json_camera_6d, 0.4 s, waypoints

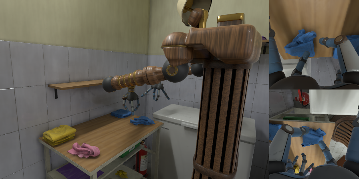R 215 97 1636, -15 98 15, 17 17 -97, 50, tips 0 -35 179, 146 0 158, 0 35 179, -145 0 158. L -31 192 1509, 0 96 28, -99 3 -11, 50, tips 0 35 179, 146 0 158, 0 -35 179, -145 0 158. Base. Camera 592, 3 -98 -17
{"right": {"position": [0.215, 0.097, 1.636], "rotation": [0.975, 0.115, 0.192, 0.170, 0.174, -0.970], "gripper": 0.050, "thumb": [0.000, -0.035, 0.179], "index": [0.146, 0.000, 0.158], "middle": [0.000, 0.035, 0.179], "ring": [-0.145, 0.000, 0.158]}, "left": {"position": [-0.031, 0.192, 1.509], "rotation": [0.109, 0.274, -0.956, -0.994, 0.029, -0.105], "gripper": 0.050, "thumb": [0.000, 0.035, 0.179], "index": [0.146, 0.000, 0.158], "middle": [0.000, -0.035, 0.179], "ring": [-0.145, 0.000, 0.158]}, "base": [0.000, 0.000, 0.000]}

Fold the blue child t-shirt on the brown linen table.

{"right": {"position": [0.215, 0.097, 1.636], "rotation": [0.975, 0.116, 0.192, 0.170, 0.173, -0.970], "gripper": 0.050, "thumb": [0.000, -0.035, 0.179], "index": [0.146, 0.000, 0.158], "middle": [0.000, 0.035, 0.179], "ring": [-0.146, 0.000, 0.158]}, "left": {"position": [-0.001, 0.228, 1.540], "rotation": [-0.179, 0.184, -0.967, -0.967, 0.151, 0.208], "gripper": 0.049, "thumb": [0.000, 0.035, 0.179], "index": [0.145, 0.000, 0.158], "middle": [0.000, -0.035, 0.179], "ring": [-0.146, 0.000, 0.158]}, "base": [0.000, 0.000, 0.000]}
